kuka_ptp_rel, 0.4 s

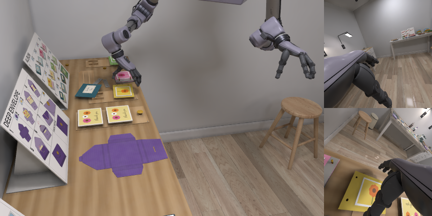R joints -20 39 109 64 -86 -103, 265 -383 71, 14 -13 -98, -34 92 -17, 96, tips 15 -21 118, 27 115 119, 5 115 120, -17 116 117, -42 110 98. L joints -27 6 138 -43 -74 78, 329 401 300, 45 18 -87, -30 -89 -34, 96, tips 15 12 123, 26 -105 124, 5 -106 125, -16 -106 122, -40 -102 103. Torso joints 683. Base. Camera 1487 404 752, -78 -37 -50, -44 90 3

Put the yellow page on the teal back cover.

R: PTP_REL {A1 0.12, A2 -0.06, A3 -0.05, A4 -0.03, A5 -0.07, A6 -0.01}
L: PTP_REL {A1 0.12, A2 0.01, A3 -0.04, A4 0.02, A5 -0.03, A6 -0.03}
SET_base({forward -16.5, left 10.5, turn_left 5.02})
